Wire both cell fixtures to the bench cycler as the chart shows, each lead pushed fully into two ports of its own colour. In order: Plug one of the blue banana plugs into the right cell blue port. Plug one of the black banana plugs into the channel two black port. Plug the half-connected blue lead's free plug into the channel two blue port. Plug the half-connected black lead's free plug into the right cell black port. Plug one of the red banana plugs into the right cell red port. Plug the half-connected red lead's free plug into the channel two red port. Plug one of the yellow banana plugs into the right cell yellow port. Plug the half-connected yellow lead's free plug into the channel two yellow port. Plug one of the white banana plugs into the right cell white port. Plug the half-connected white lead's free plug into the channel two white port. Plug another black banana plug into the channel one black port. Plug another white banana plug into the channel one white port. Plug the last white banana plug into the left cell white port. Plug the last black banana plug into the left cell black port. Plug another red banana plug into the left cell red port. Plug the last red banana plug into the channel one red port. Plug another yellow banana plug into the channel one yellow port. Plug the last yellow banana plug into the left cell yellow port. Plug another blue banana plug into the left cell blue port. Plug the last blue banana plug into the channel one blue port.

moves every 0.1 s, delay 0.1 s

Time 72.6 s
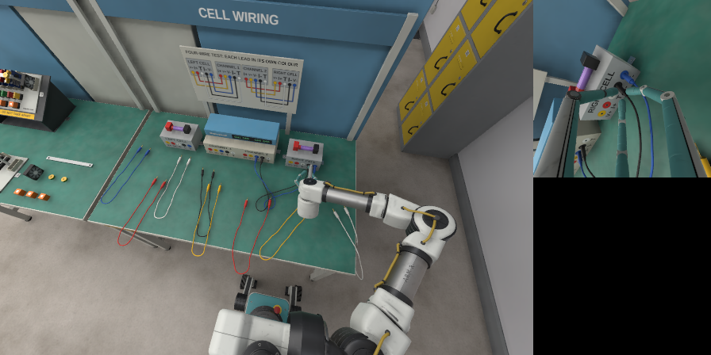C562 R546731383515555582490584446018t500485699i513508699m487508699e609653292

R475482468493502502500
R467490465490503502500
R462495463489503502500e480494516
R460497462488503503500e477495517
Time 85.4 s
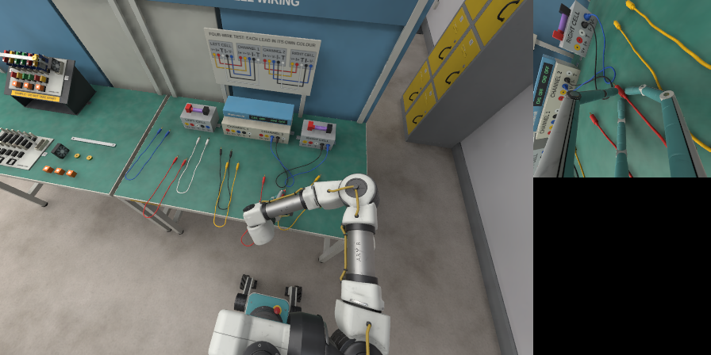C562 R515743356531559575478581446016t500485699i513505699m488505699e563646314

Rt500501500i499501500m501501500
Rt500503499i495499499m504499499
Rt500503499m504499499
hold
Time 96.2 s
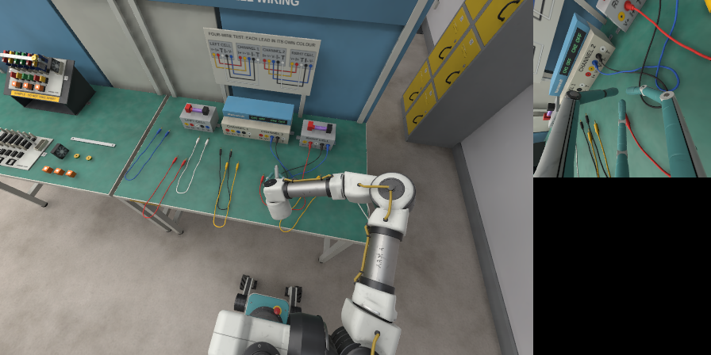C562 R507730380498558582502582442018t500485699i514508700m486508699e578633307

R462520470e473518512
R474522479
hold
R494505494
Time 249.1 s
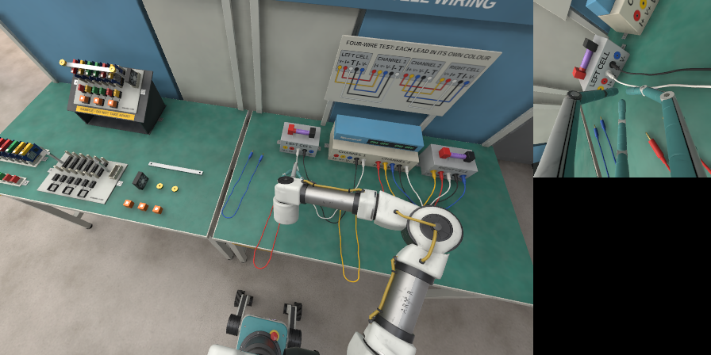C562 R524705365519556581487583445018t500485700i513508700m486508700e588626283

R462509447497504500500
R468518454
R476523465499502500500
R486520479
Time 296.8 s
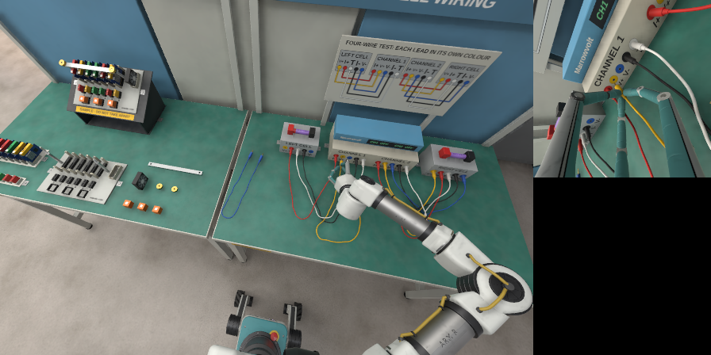C562 R577710376516554582490584447006t500492699i509504699m491504699e623642253

R503499504
R501498506
R500498506
R499498505
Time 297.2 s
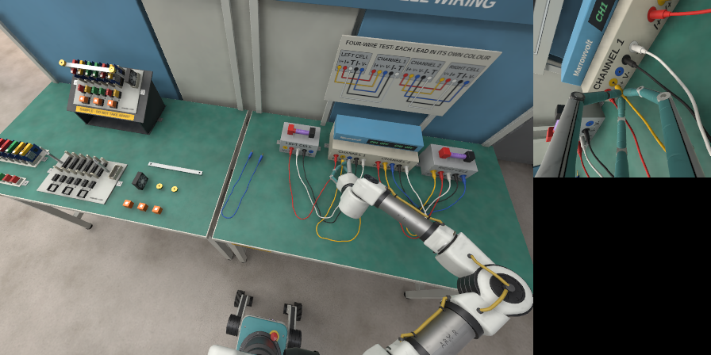C562 R579710377515554583490584447006t500492699i509504699m491504699e623642253

hold
R499498500
hold
hold
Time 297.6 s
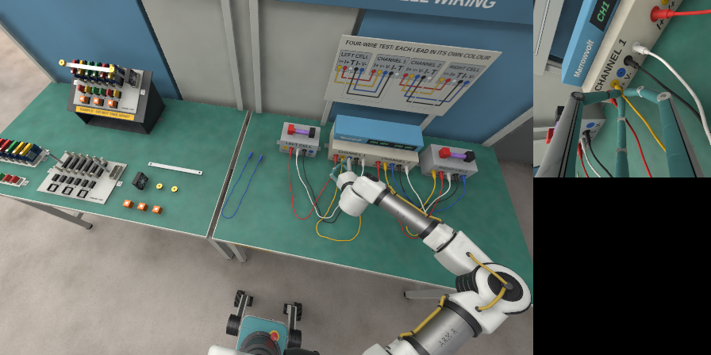C562 R579710378515554583490584447006t500492699i509504699m491504699e623642253

R500498503t500506498i491495497m509496497
R500497506t500513495i482490492m518491492
R501496509t500517493i475486488m525486488
R501496510500501500500t500510496i481489491m519489491
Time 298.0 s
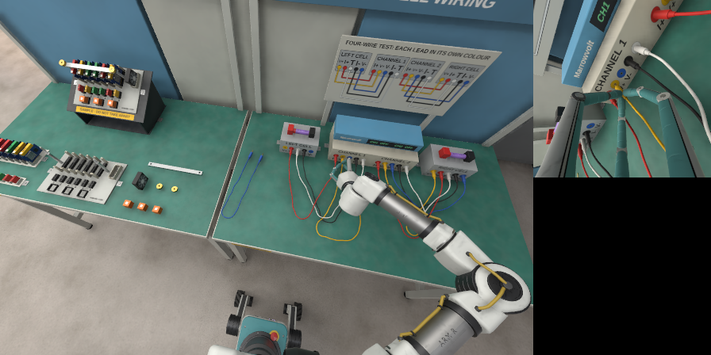C562 R579710379515554582490584446002t500495698i508504699m492504699e623642254

R502497511t500504499i484491493m516491493
R502498510t500505499
R503498510t500506498i482489492m517490492
R503498511t500506497i481488491m519489491
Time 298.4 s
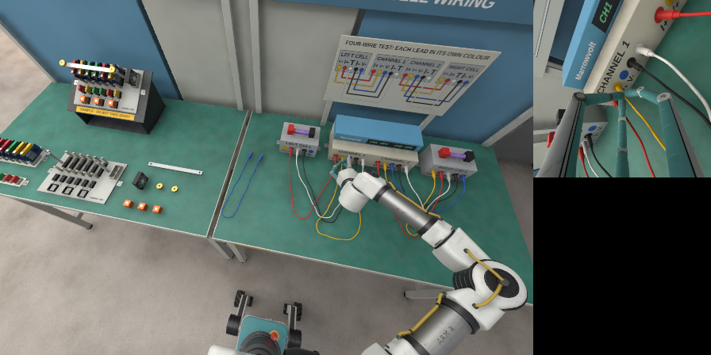C562 R580709382516555582490584446000t500500696i508505699m492505699e622642256

Rt500505498m519487491e497498504
Rm519488491
Rt500506498
hold
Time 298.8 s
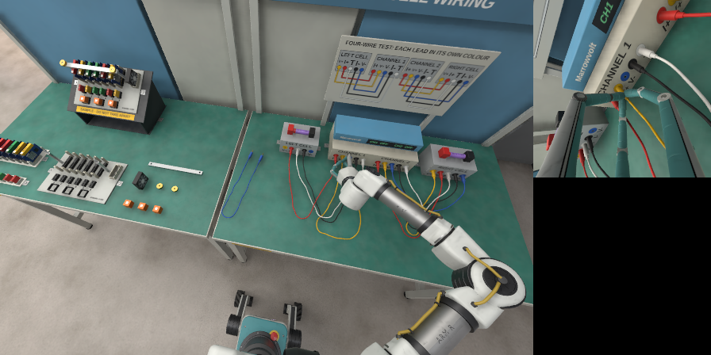C562 R580709383516555582490583446000t500500695i508506699m492506699e621641257

hold
R500498503
R499499500
R499500497
R498500495
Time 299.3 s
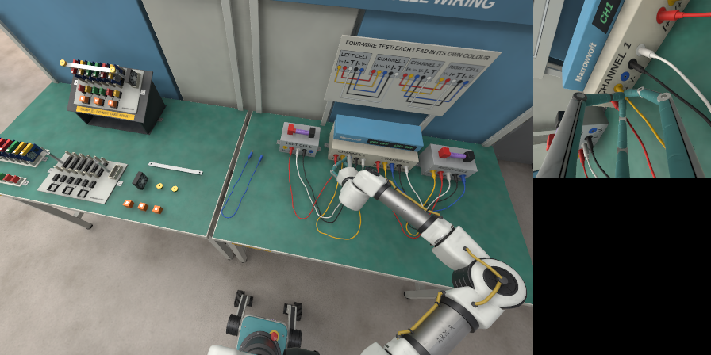C562 R580709383516555582490584446000t500500695i508505699m492505699e621641256

R498500495t500507497i480488490m520488490
Rt500509497i478488490m521488490
hold
Rt500509497
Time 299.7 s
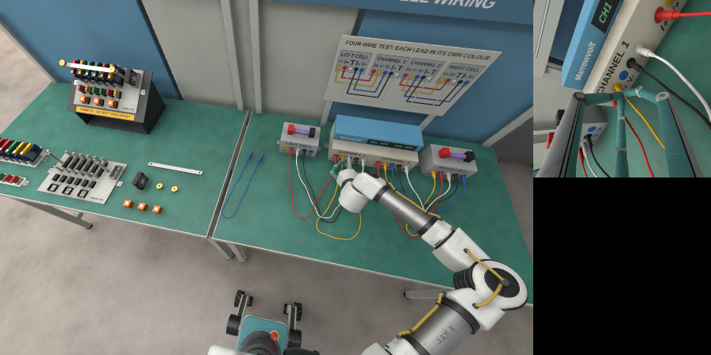C562 R580710381516554582490584447000t500499696i506501698m493501698e622642255

Rt500510496i478490490m521490490
Rt500488503i504505501m496504501
Rt500485504i507506501m493506501
R499499498
R498496497m496503501
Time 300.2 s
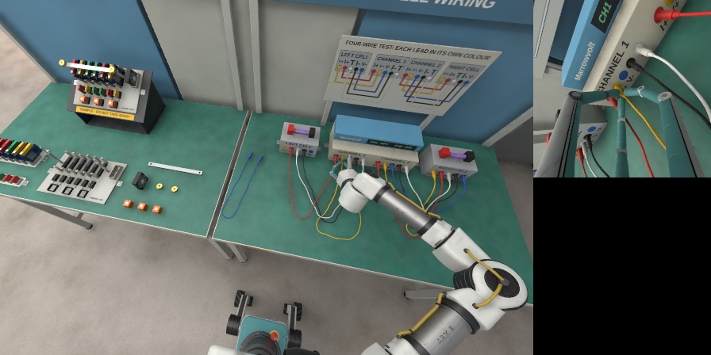C562 R580710381516554582490584446013t500487699i511506699m489506699e622642255

R498492495m498502501
R497483489
R498476481500499500500
R502479466500496500500e517493468
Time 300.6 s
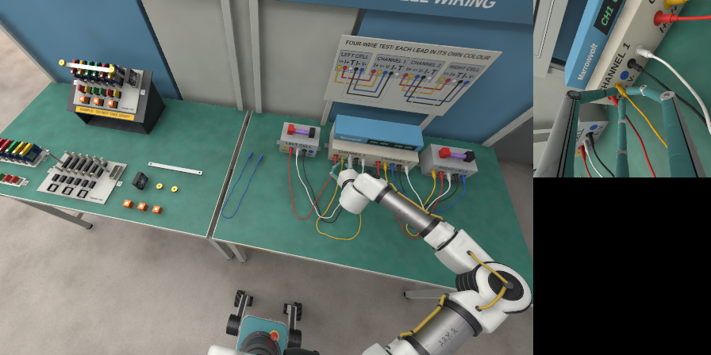C562 R580707379516554582490584447018t500485700i514507699m486508700e623641254

R508488453499492500500e525498451
R514498443498489500500e530505436
R518503438497488500500e529513428
R518506436497487500500e527516420
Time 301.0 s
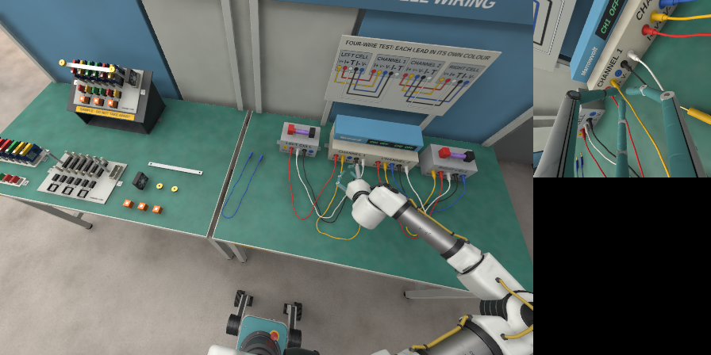C562 R583703364509555583495583445019t500485700i514507699m486508700e630640240

R518506436498487500500e521521417
R517508437498487500500e514524418
R516510441498488500500
R513517451498491500500
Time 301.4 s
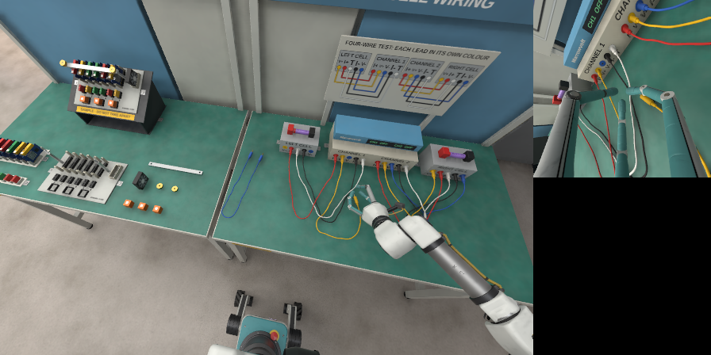C562 R589706343497558582503582442019t500485700i514508699m486508700e638646213

R509522463
R504519478
R500510489
hold
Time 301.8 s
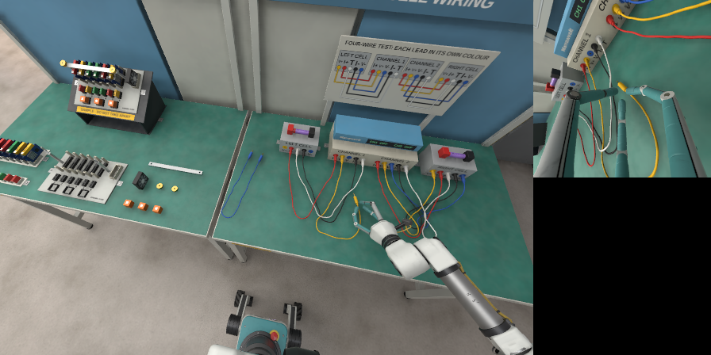C562 R592713331492559581507581442019t500485700i514508699m486508700e638653195

hold
hold
R499504507500499500500
R499508514500498500500
R498512518500497500500
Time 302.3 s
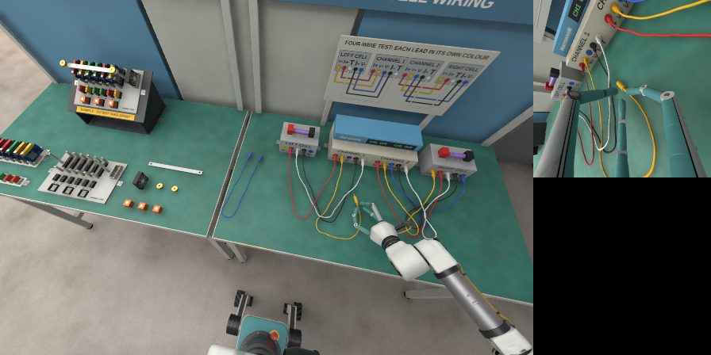C562 R592713330492559580507581442019t500485700i514508699m486508700e638654195

R498512517
R498510512
R499509507
hold
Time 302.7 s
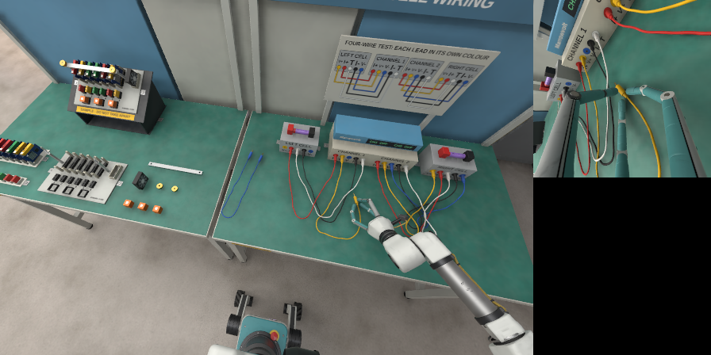C562 R592717336489559580508581442019t500485700i514508699m486508700e639652202

R499503500500500500500m500501500
hold
Ri500502501
Ri500503501m500503501
Rt500503500i498502501m502502501
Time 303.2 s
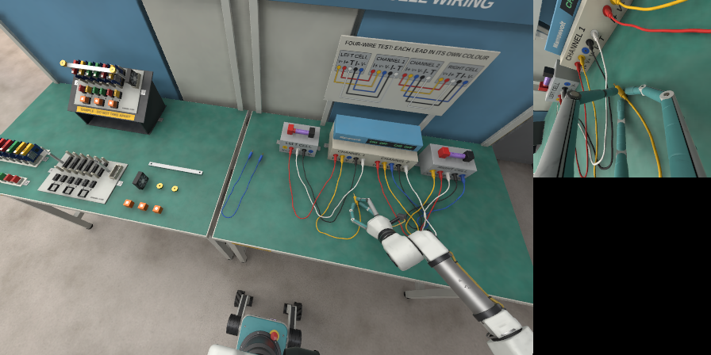C562 R592719338489559580508581442017t500485700i513505699m487505699e639652203

Rt500505500i496500501m504500501
Rt500502500i498501500m502501500
R498500499t500503499i495499499m505500499
Rt500503499m505500499
